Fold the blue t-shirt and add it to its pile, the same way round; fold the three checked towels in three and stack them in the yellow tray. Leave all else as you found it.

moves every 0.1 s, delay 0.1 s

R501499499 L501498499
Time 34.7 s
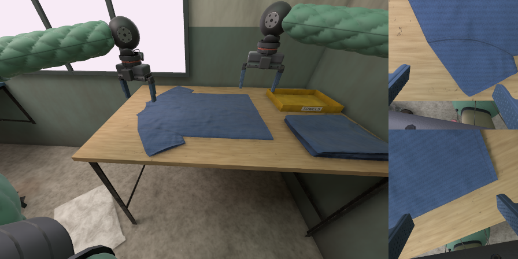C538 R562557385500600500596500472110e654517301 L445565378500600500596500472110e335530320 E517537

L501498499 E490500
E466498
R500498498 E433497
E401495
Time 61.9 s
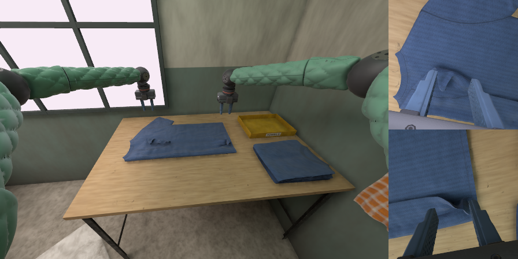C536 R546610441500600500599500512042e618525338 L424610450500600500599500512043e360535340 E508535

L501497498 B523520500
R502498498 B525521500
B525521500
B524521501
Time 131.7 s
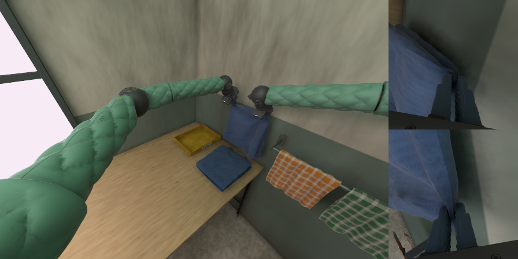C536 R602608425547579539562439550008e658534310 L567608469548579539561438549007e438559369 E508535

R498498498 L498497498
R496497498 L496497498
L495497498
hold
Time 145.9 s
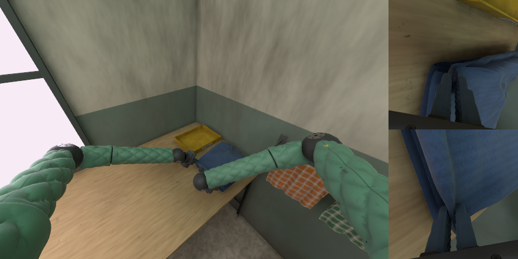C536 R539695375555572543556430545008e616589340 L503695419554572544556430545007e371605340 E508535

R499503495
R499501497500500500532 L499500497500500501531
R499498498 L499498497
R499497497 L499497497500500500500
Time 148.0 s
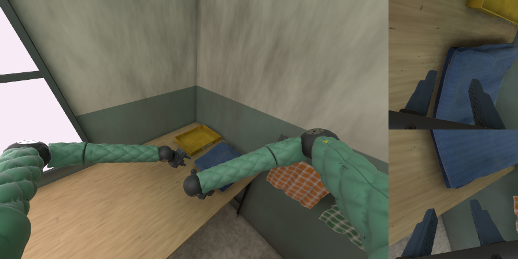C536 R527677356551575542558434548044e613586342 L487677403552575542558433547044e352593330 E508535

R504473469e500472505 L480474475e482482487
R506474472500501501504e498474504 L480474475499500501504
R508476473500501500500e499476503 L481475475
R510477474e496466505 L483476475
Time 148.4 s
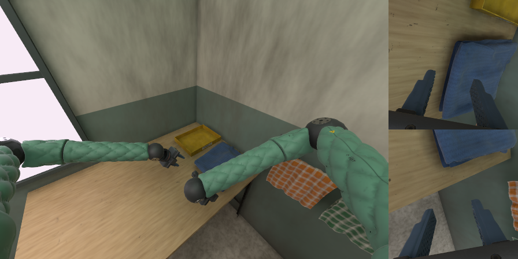C536 R529666344549577541560436548048e614576344 L478666393550577541560436548048e342584323 E508535

R511478475e498466504 L484478476
R512480477e504477500 L486480478500500500503
R510485482e505488498 L489485482
R508490488499500500503e500485500 L494489487
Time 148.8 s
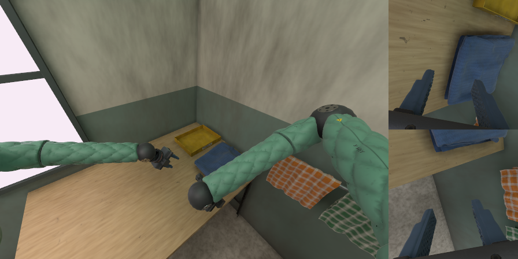C536 R534658334549577541560436548048e615564345 L471658384550577540559436548051e334579314 E508535

R505494494e498487501 L497494493
R503497497
hold
hold
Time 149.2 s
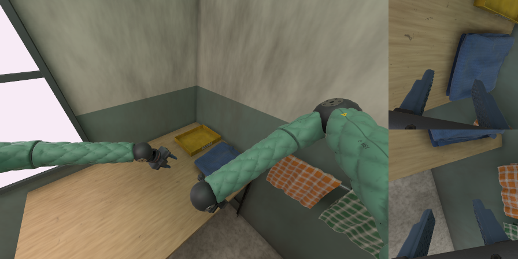C536 R535655332549577540560436549051e615559345 L469655381550577540559436548051e331577310 E508535

hold
hold
B500500498
B499498493
B497496483
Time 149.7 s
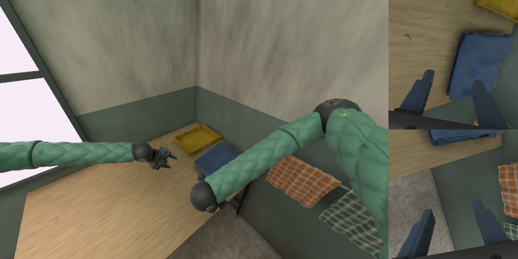C536 R535655332549577540560436549051e615559346 L469655381550577540559436548051e331577310 E508535

B494494472
B492492461
B490490452
B488488442
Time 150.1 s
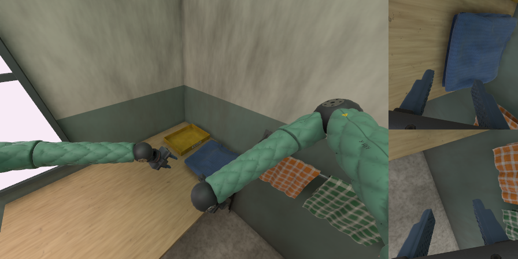C536 R536655331550577540560436549051e613559347 L470655381550577540560436548051e330577308 E508535

B487486434
B486485429
B484485425
B483484422
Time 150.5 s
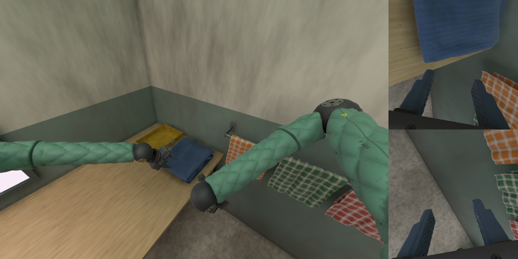C536 R535655331549577540560436549051e611559349 L470655381550577540560436548051e328577306 E508535

B483483419
B483483418
B484485423
B485485426
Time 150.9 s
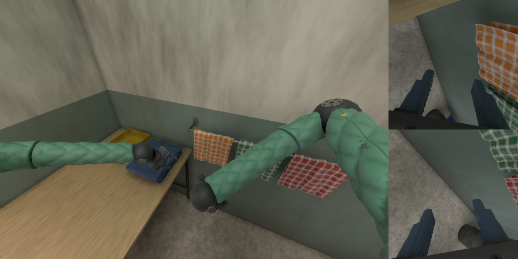C536 R535655331549577540560436549051e610559349 L469655381550577540560436548051e327577306 E508535

B486486432
B488487439
B489489446
B491491456
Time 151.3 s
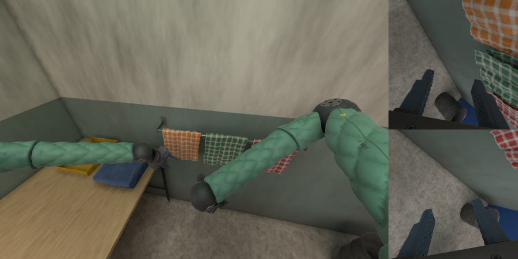C536 R534655332549577540560436549051e611559348 L469655381550577540560436548051e328577308 E508535

B493493466
R500499499 B496495478
B498498490
hold
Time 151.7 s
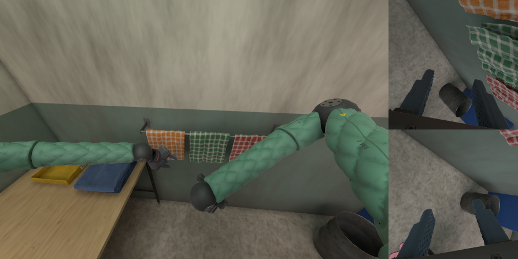C536 R534655332549577540560436549051e613559347 L468655382550577540560436548051e330577310 E508535

hold
hold
hold
hold
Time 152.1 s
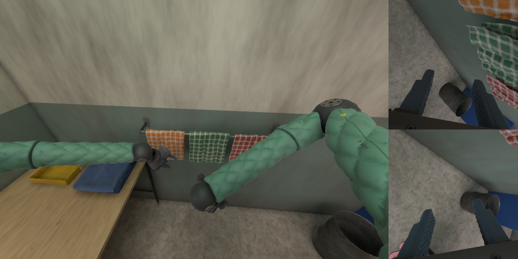C536 R535655332550577540559436549051e615559345 L469656381550577540559436549051e332577310 E508535

R503501501501499500500 L503500498502500502500
R502504504502498499497 L502503499504500503500
R502508507504496497500 L503508500507501506500
R503511510506493496500 L504512500510501508500
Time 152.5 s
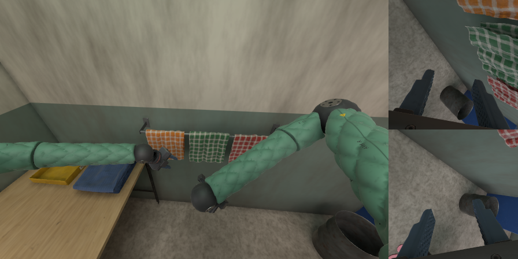C536 R535657333549576543558435549051e614559346 L469657382548577543562436546051e332578311 E508535

R505515513507492496500 L507515499512501510500
R506515515508492496500 L507515499513501511497
R507516515508491495500 L508514500514502512500
R506516515508491495500e485500506 L508515500515502512500e517519515
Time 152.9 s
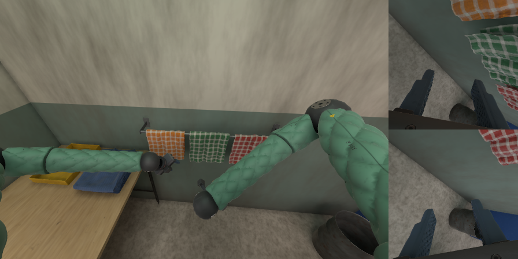C536 R537663340548567556548426547048e610560347 L472663382537575556572439534051e336584315 E508535

R506515515508491495500e484500506 L507515500515501512500e518519515
R505514515509491496500e485501505 L506514501515501512500e518519514
R505514514508491496500e485503505 L506513501514501511500e518519513
R506515514508492495500 L507514501514501511500
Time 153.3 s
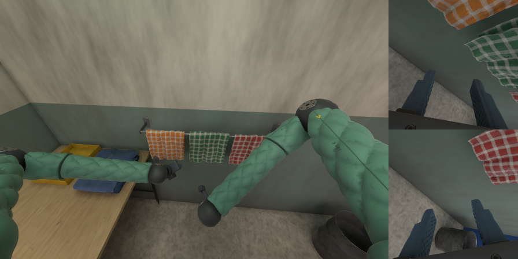C536 R539671347544556570536417543048e604561349 L474670383526567570583448519048e342592320 E508535

R505514514508492495500 L507513502514501511500
R505513514508491495497 L507513501514501512500
R505512514508491495500e492509502 L506512502514501512500
R504512514508492496500e506518498 L506511502514501511497
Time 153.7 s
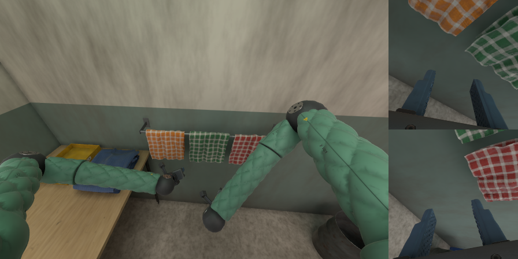C536 R541677353538544581524410537047e597563351 L477676384517555582591460508048e350601325 E508535

R504512514508491496500e518527493 L507512502515502512497e521517512
R505512513508491495500e523530490 L507512501514501512500e521516512
R504510514508491495500e521527490 L506510502514501512500
R504510514508491495500e521526489 L506510502514501511500
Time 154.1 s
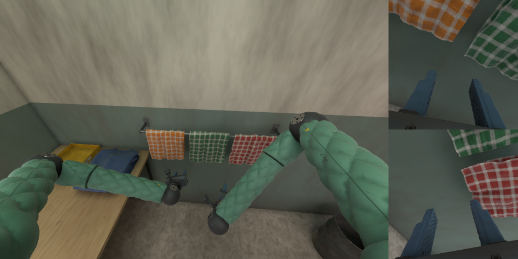C536 R542682360530532590514405529045e602573349 L479682385510539591597475500045e358608329 E508535

R503508513508491495500e520523489 L505509503514501511500
R502507512508491496500e517522489 L505508502514501512500
R502507513508492496500e514518491 L505508502514501512500
R502507513508493496500e511519491 L505508502513501512500
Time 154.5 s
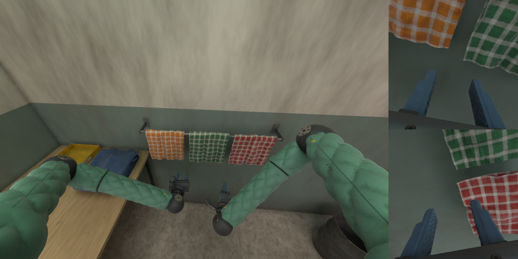C536 R543687366520519596505402518045e610583344 L481686387507521598600493495045e366614332 E508535

R502506513508496498500e511521490 L506507503511499513500
R502506511508500500500e511524489 L505506503508497514500
R501503506505501500500e506517493 L504503502504497509500
L502500500
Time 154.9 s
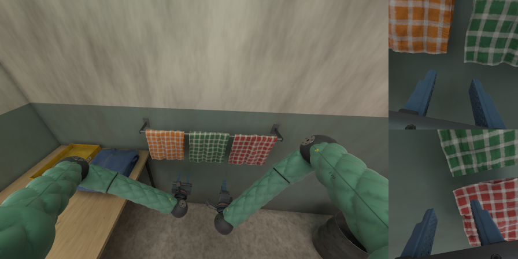C536 R543690372517508598501400507045e615592340 L483690389502508600599513497045e374619336 E508535

R500498499
hold
hold
hold
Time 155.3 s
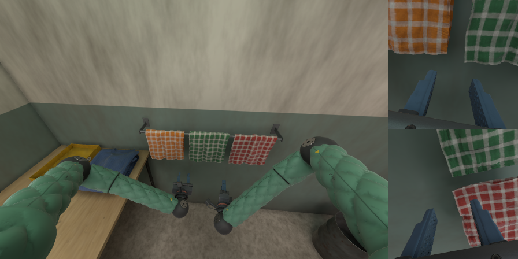C536 R543690372517507598501400507045e616593340 L483690389501508600599514497045e375619336 E508535

R502499500
L501499500
R501499499
L500499499
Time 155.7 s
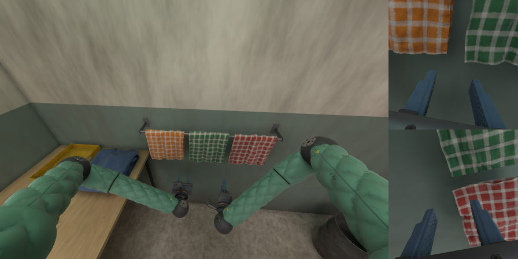C536 R543690372517507598501400507045e616593340 L483690389501508600599514498045e375619336 E508535

hold
hold
R500502505503501500497e504513494 L503502501503499506500
R500505511507501500500e507524489 L504505503506497513500
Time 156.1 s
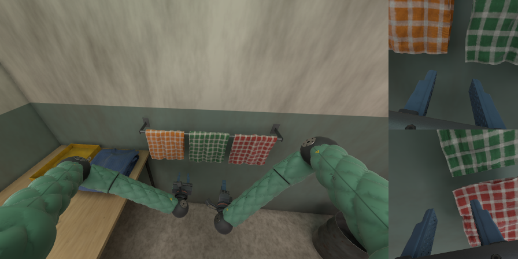C536 R543690372517506598501400506045e616593340 L483690389501507600599515498045e375619336 E508535

R502506512508501500500e508529486 L506507504508496515500
R502505512508501500500e507528486 L506506504508496515497
R502505512508502499500e506529485 L505506504508496515500
R501505512508502499500e504528486 L504505505507496515500e519514500
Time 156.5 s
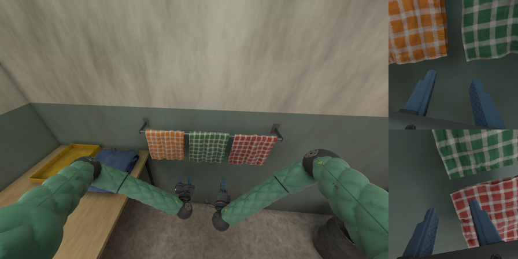C536 R543693378519495598501400495042e619604334 L484694391495496600593536506042e383622339 E508535

R501505512508501500500e503528485 L506506505507496515500e515521494
R501504511508501500500e502527485 L504506504507496515500e513524491
R501505511508501500500e501527485 L505506505508496515500e513523491
R501505512508501500500e499527485 L505506506508496515500e513523490
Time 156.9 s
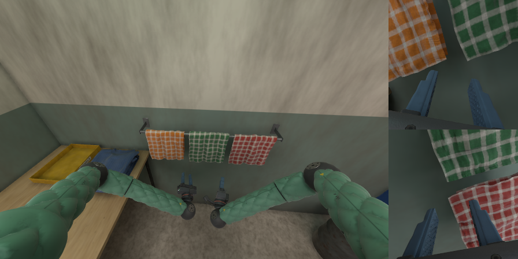C536 R543695384522484596500401483042e621615328 L486697394491484598582555516042e389629338 E508535

R501504512508501500500e498527485 L505505506507496515500e512521490
R501504512508501499500e496527485 L505505506507496515500e512520490
R501504511508501499500e495526486 L505505506508496515500e512519490
R501504511508501500497e493526487 L504505506508496516500e512519490
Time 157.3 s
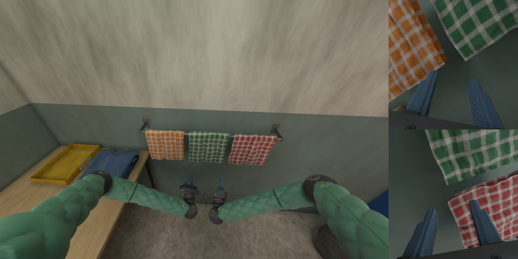C536 R544698390524472593499404472042e621626322 L488700397490472595567569527042e393638334 E508535

R501503511508502500500e490522490 L504504507507496515500e511518490
R501503511508502500500e487519493 L505504507507496515500e512516491
R500502511508501500500e486517495 L504503507508496515500e515512496
R501502511508501499500e485517495 L504503507508496515497e515510497
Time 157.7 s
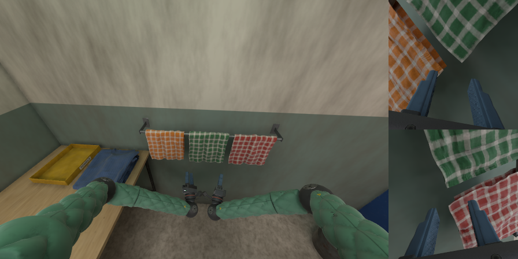C536 R544700395526462589499408460039e618635317 L490702400492460591547579539042e397645330 E508535

R501501511508502499500e484517495 L504503507507496515500
R500501510508502500500e483517495 L505502507507496515500
R500501510508501500500e482516496 L504501508508497515500e514506500
R501501510507501500500e482515495 L504501509507497515500e512511494
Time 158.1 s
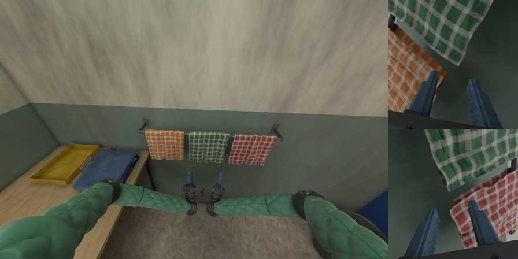C536 R544701400528451583497414450039e613641315 L492704404498449586526583550039e402647330 E508535

R500499509507501500500e482515495 L503502507506496514500e512509496
R500499507506501500500e483514496 L503500506506496512500
R501499505505501500500e486513496 L503500504505498509500
R500498504503501500500e489510495 L502499503503499506500
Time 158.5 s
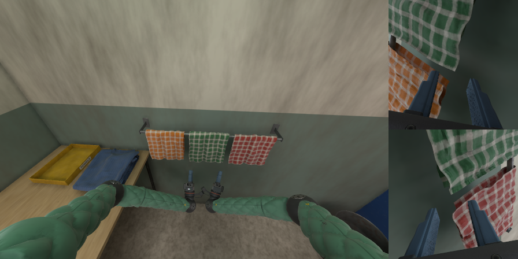C536 R544702404529443577496419442039e608646313 L493705408504441581507581558039e406650329 E508535

Re493507497
hold
hold
R501498499
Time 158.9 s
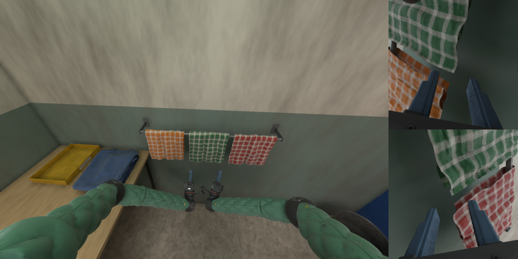C536 R544701405530442576496420440039e607648311 L493705408506440580504580560039e406649330 E508535

hold
R501497501e495504498 L501497501
R500495504e495506496 L501495504
R501492507e497507494 L501491509
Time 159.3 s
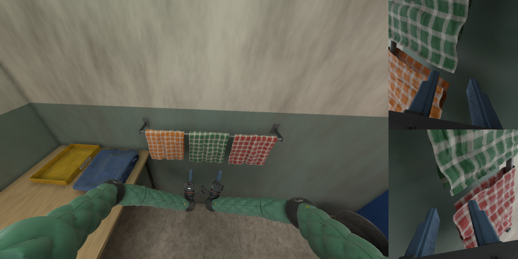C536 R544701405529442576496420440039e607649311 L493705409506440580504580560039e406649330 E508535

R502489511e497508493 L501489512
R502487513e497507494 L502487515
R502486514e496503500 L502486516
R502485515 L502486517
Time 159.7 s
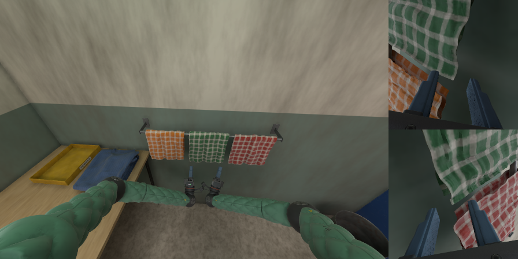C536 R545697410530442576496420440039e608651308 L494701415506440580504580560039e407647332 E508535

R502485516 L501486517
R502486515 L501486516501500500500
R502488512 L501487513
R502490508501500500500 L502490509
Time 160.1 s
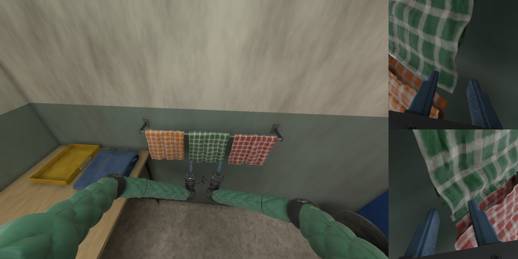C536 R545692417530442576496420440039e608649310 L494695422505440580504580560039e407644334 E508535

R501493505 L501494505
L501496502
hold
R500498499500500500487 L501498499500500500488
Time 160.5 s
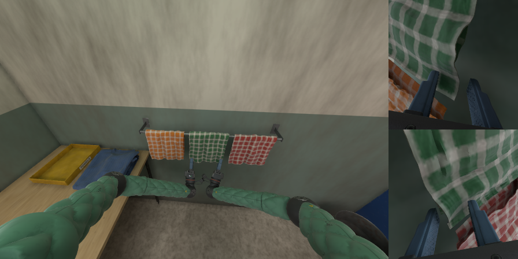C536 R546690419530441575496420440039e608648311 L494694424505440580504580560039e407643335 E508535

hold
hold
hold
R500498499500500500487 L500498499500500501487
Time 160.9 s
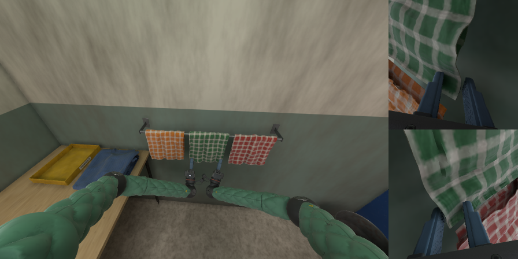C536 R546690419530441575496420440026e608648311 L495694424505440580504580560027e407643335 E508535

hold
hold
hold
hold
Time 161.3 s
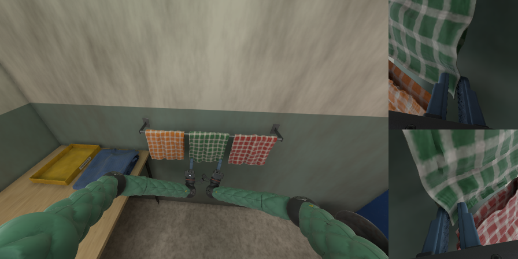C536 R545690420530441575496420440013e608648311 L494693424506440580504580560014e407643335 E508535

hold
hold
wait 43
R500499499500500500493 L500498498500500500493
R500499499500500500493 L500498498500500500493
